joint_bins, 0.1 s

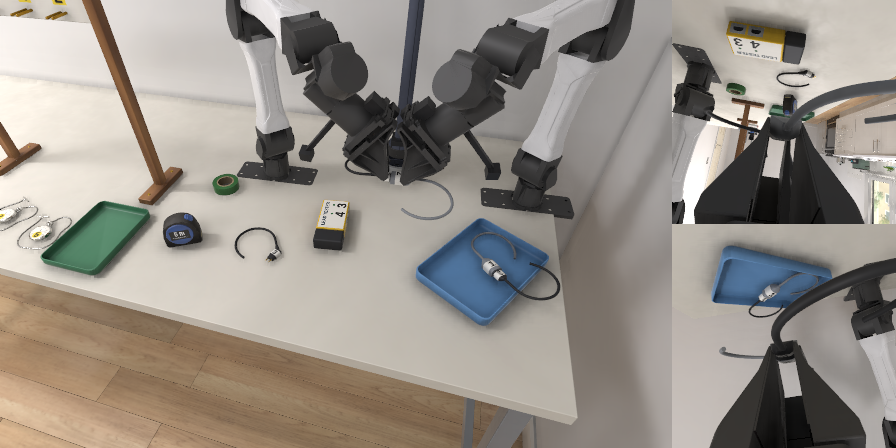R joints 42 -7 104 46 56 -38, 268 -14 189, -1 74 -67, -100 -2 -1, 17. L joints 40 -9 105 49 57 -40, 268 31 187, 0 -73 -69, 100 0 1, 23. Camera 879 46 630, -71 -17 -68, -21 98 -2

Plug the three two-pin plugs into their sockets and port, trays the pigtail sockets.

128 128 128 128 128 128 23 128 128 128 128 128 128 43
